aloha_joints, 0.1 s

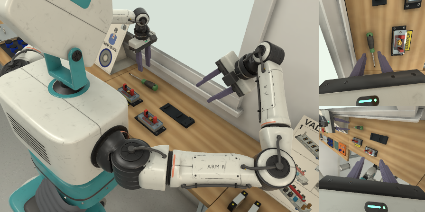R joints 93 57 -66 93 -58 92 45, 459 -189 283, 0 60 -80, 0 -80 -60, 55. L joints 104 29 -108 63 -77 80 120, 615 233 116, 10 -1 -99, -99 4 -10, 42. Torso joints 311. Base. Camera -213 -504 844, 60 45 -66, 64 -77 6
[1.806, 0.509, -1.894, 1.107, -1.344, 1.393, 2.089, 0.33, 1.632, 0.988, -1.154, 1.618, -1.013, 1.608, 0.779, 0.43, 0.311, 0.000, 0.000, 0.000]

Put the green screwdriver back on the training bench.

done
